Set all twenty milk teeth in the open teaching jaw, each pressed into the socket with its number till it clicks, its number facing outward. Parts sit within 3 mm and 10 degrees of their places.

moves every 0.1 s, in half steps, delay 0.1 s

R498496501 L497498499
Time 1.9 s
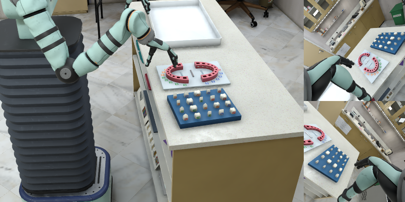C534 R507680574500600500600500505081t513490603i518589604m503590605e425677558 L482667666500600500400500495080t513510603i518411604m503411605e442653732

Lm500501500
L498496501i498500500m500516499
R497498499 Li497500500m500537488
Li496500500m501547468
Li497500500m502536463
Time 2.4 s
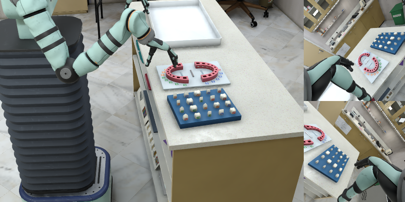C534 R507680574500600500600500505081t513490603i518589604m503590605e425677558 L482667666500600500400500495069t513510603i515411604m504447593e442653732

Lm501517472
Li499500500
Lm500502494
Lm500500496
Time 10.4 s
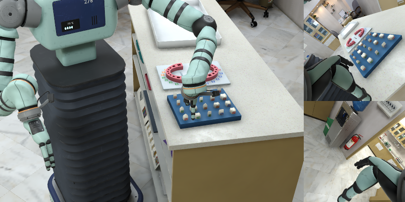C534 R422697469500600500548501412081t513490603i518589604m503590605e367693532 L534717553501600500515500401061t513511603i513411604m505463562e547655598

hold
L498498501500500500500
hold
L499496503
L502506513t500495501i500505501
L503526537500498500500t500490501i500510501e508506526
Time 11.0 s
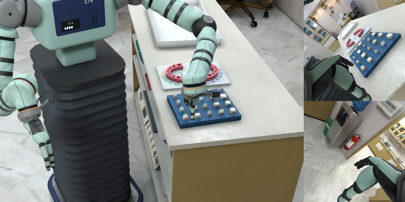C534 R422697469500600500548501412081t513490603i518589604m503590605e367693532 L534717554500600500514500401060t513510603i513411604m505463562e547655598

L505534564500496500500t500488501i500511501
L511528594500494500500t500487500i500513500
L513518612498494501500t500488500i500513500
L512508618501494502500t500488500i500512500
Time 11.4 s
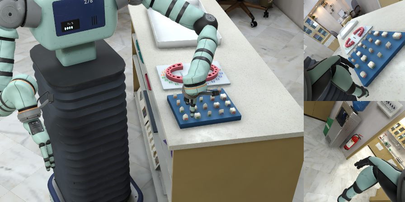C534 R422697469500600501548501412081t513490603i518589604m503590605e367693532 L536724570500600500517500402039t513496605i513426605m505463562e552657616

L511500613501494502500t500497500i500502500
L511498601500494500500t500493500i500505500m501500498
L507500582t500498500m501500500
L504504560503496501500t500497500
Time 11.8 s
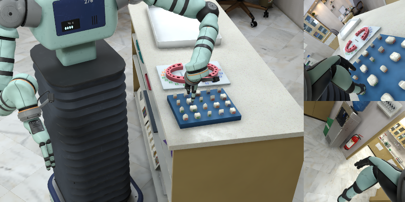C534 R422697469500600500548501412081t513490603i518589604m503590605e367693532 L538725593500600499521499402026t513488605i513434605m505463562e554652636

L501508538t500501500i500501500m500500501
L501512516t500495499i500505499m500500499
L499510506t500499500i500501500m499500500
L498502501t500498500i500502500
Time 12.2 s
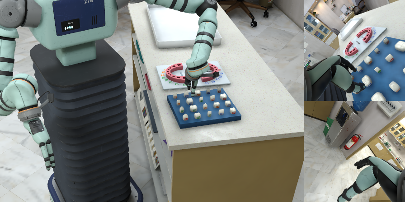C534 R422697469500600500548501412081t513490603i518589604m503590605e367693532 L539727600500600500523500403021t513485604i513439605m506463562e553652640

Li500498500m500500501
hold
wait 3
L497496499
L497494499
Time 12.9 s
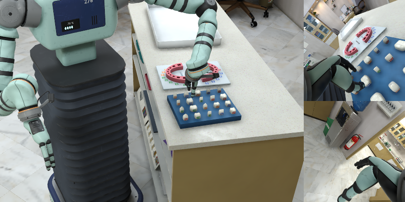C534 R422697469500600500548501412081t513490603i518589604m503590605e367693532 L539728600500600500523500403021t513484604i513437605m505463563e553652639

hold
hold
hold
L498518501
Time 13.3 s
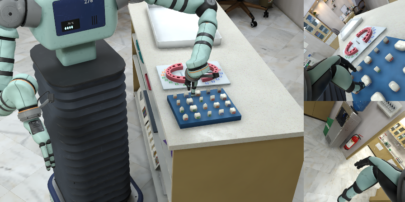C534 R422697469500600500548501412081t513490603i518589604m503590605e367693532 L539727600500600500523500403021t513484604i513437605m505463563e553652639

L497538499
L498540501e484538498
L497534502t500497500i500501500
L497524502t500495500i500504500
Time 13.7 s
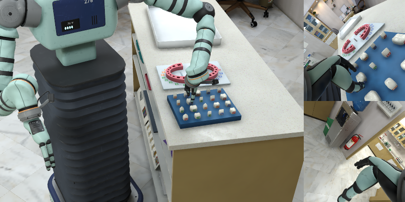C534 R423697469500600500548501412081t513490603i518589604m503590605e367693532 L539736600499600500523500403021t513484604i513437605m505463563e550659639

L498514501t500495500
L498504501t500495500
Lt500496500i500503500
Lt500496500
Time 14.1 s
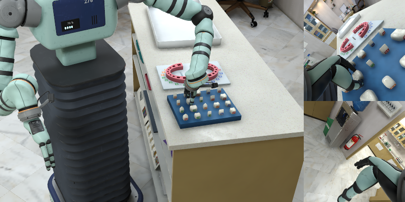C534 R422697469500600500548501412081t513490603i518589604m503590605e367693532 L539738600500600500523500403014t513479605i513441605m505463563e550661639

Lt500499499i500501500
L498490501t500495498i500504499m500500498
L498480501t500494498i500505499m500500497
L500468500i500506499
L498456501i501506499m500500497
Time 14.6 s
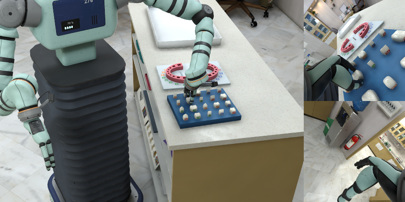C534 R422697469500600500548501412081t513490603i518589604m503590605e367693532 L539736600500600500523500403012t513477604i513441605m505463560e551658639

L498452501m500500497
L501452504
L510460529m500500497
L522472558500498500500
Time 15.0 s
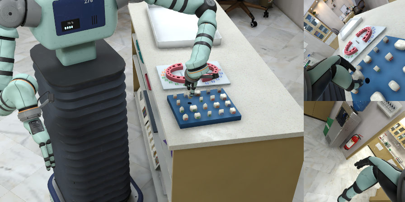C534 R422697469500600500548501412081t513490603i518589604m503590605e367693532 L539726601500600500523500403012t513478604i513442605m506463557e553649642

L534482590500496500500
L545488617501496502500m500499498
L550492628501496502500
L549494626500496500500
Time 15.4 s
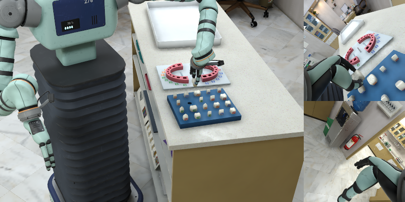C534 R422697469500600500548500412081t513490603i518589604m503590605e367693532 L548723622499600500525500403013t513478604i513442605m506463555e551634659

L546496614502496499500
L541496600502496499500
L530500576
L519504553
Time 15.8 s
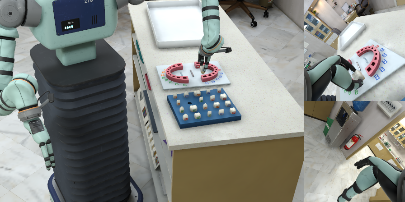C534 R423697469500600500548501412081t513490603i518589604m503590605e367693532 L558723646500600500528500404013t513478604i513442605m506462554e548621664

L507506529
L500506510
hold
L497498499
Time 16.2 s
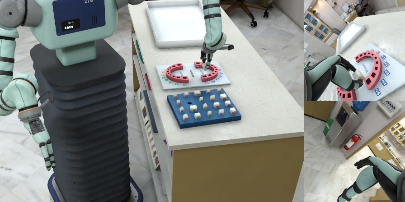C534 R423697469500600500548501412081t513490603i518589604m503590605e367693532 L560725651500600500528500404013t513478604i513442605m506462554e548621664

hold
L497496499
L497498499500498500500
L496512498
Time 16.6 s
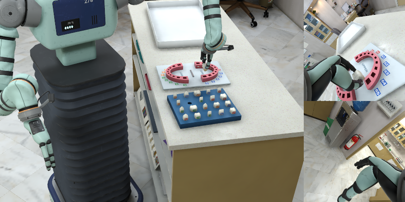C534 R423697469500600500548501412081t513490603i518589604m503590605e367693532 L560725651500600500529500404013t513478604i513442605m506462554e548621664

L496524498499498498500
L497526499499498498500
L497522499
L497520499
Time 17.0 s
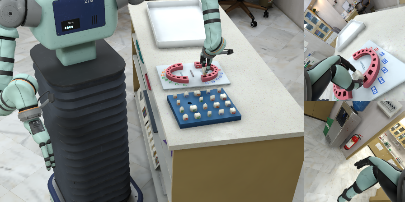C534 R423697469500600500548501412081t513490603i518589604m503590605e367693532 L560731651500600500530500405013t513478604i513442605m506462554e548628665

L497518502t500496499i500504499
L497516502t500499500i500501500
L497512499t500501500i500499500
L498506501t500501500i500499500
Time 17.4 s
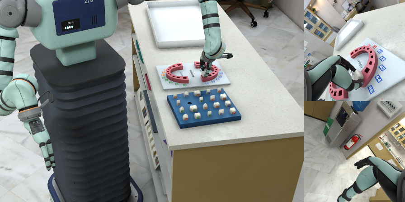C534 R423697469500600500548501412081t513490603i518589604m503590605e367693532 L560736651500600500530500405014t513478604i513441605m506462554e548633666

L498498501t500502500i500498500
L499480498
L501464494
L504468481t500502500m500501503
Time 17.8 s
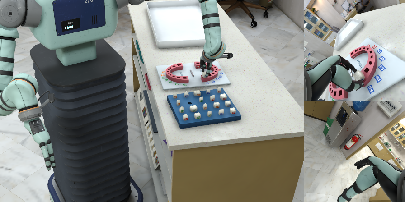C534 R423697469500600500548501412081t513490603i518589604m503590605e367693532 L560732650500600500530500405017t513480604i513439605m506462554e548630665

L509484470t500502500m500501505
L504500478t500502500m500501506
L500512493m500500505
L498518501
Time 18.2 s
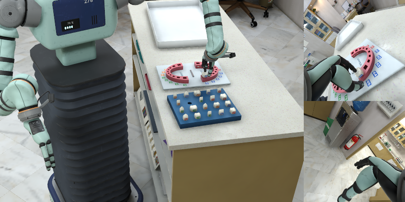C534 R423697469500600500548501412081t513490603i518589604m503590605e367693532 L561732646500600500530500405018t513482604i513439605m506463560e549632664

L497522502m500500502
hold
L499520498i499498501
Li499497502
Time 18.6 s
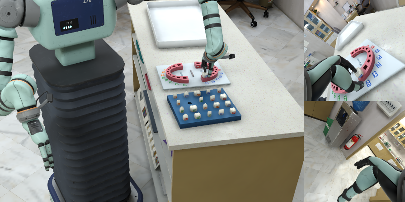C534 R422697469500600501548500412081t513490603i518589604m503590605e367693532 L561732646501600502530502405017t513482604i513440604m506463562e549633664

Li499497502
L500516500i499498502
L498494501t500497500i500500501
L499470496t500493499i500504499m500500498
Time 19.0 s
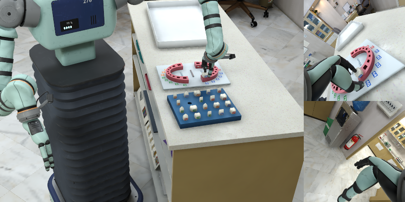C534 R422697469500600501548501412081t513490603i518589604m503590605e367693532 L561732646500600501530501405018t513482604i513439606m506464562e549632664

L509460474t500500501i500501500m500500501
L516468446498502501500i500499500
L526478413500504500500t500504501
L534486390500506500500
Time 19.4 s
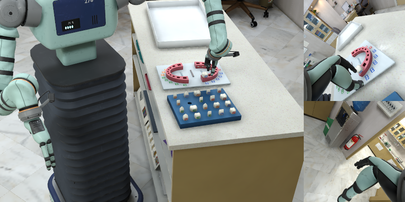C534 R422697469500600500548500412081t513490603i518589604m503590605e367693532 L565725634500600500528500404017t513481605i513440605m506464563e551633660

L539492379500506500500
L540496377499504498500
L535496387499504498500
L530496402499506498500
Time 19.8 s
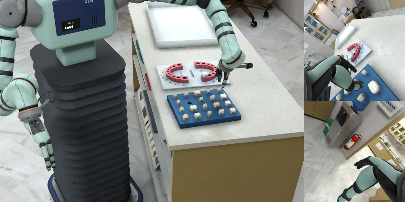C534 R423697469499600500548501412081t513490603i518589604m503590605e367693532 L574725608499600500525500403018t513482605i513439605m506464563e554647643

L522502425
L512508451
L504510478501502497500
L499510496
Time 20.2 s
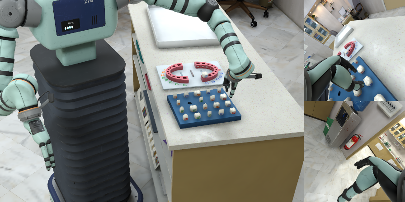C534 R422697469500600500548501412081t513490603i518589604m503590605e367693532 L578727595499600500523501403018t513482605i513439605m506464563e554652631

L498506501
L499500503
hold
hold
L498514501
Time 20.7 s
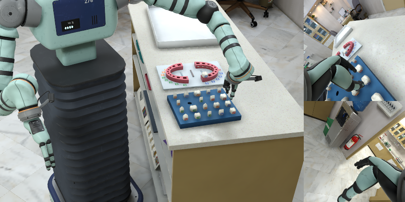C534 R422697469500600500548501412081t513490603i518589604m503590605e367693532 L578728595500600500523500403018t513482605i513439605m506464563e554653631

L499534503
L497538502
L497534502499500498500t500496500i500502500
L498524501t500493500i500504500
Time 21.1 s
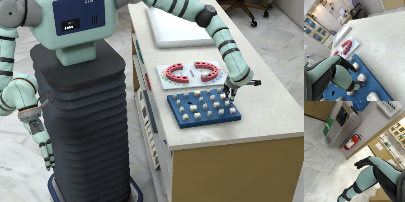C534 R423697469500600500548501412081t513490603i518589604m503590605e367693532 L578735596500600500523500403018t513482605i513439605m506464563e552659629

L497512499i500504500
L498504501t500494500i500505500
Lt500497500i500505500
Lt500497499i500502499m500500499
